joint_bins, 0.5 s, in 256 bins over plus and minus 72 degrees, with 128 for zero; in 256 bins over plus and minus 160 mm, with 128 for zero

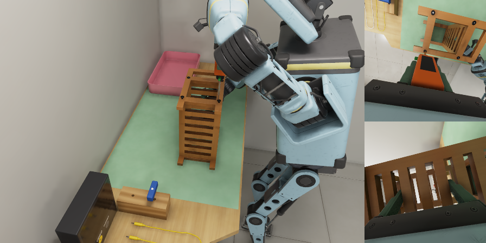R joints 47 48 -73 111 11 14 -55, 398 -31 186, 34 94 0, 0 0 -100, 102. L joints 150 32 -101 112 -46 93 -98, 311 117 499, -2 3 -100, 10 -99 -3, 42. Torso joints 500. Base. Camera 163 1034 992, 23 -73 -64, -95 -30 0

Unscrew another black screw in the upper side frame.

128 128 128 129 128 127 128 154 128 107 130 112 131 124 132 74 127 128 128 128
